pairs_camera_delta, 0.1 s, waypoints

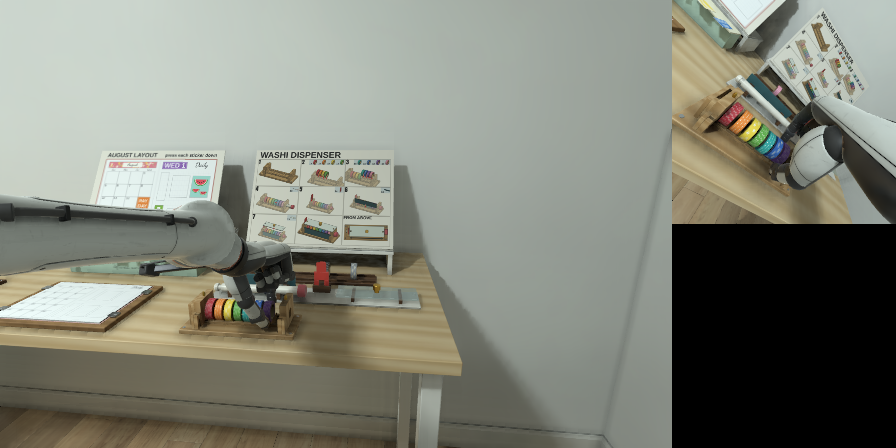R -141 170 725, 23 85 47, 9 -50 86, 28, tips 20 32 177, 22 99 179, 10 64 90, -15 60 80, -31 59 73. Base. Camera 1169, -1 -97 -25

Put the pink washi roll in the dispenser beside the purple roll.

position x=+0 y=+0 z=+0 rotation rx=-0.1 ry=+0.4 rz=+0.5 grip=+2 thumb thumb_x=+1 thumb_y=-1 thumb_z=+0 index index_x=+0 index_y=+2 index_z=+0 middle middle_x=-1 middle_y=-1 middle_z=+8 ring ring_x=+0 ring_y=-3 ring_z=+10 little little_x=+1 little_y=-3 little_z=+8 | base forward=+0 left=+0 turn_left=+0.0
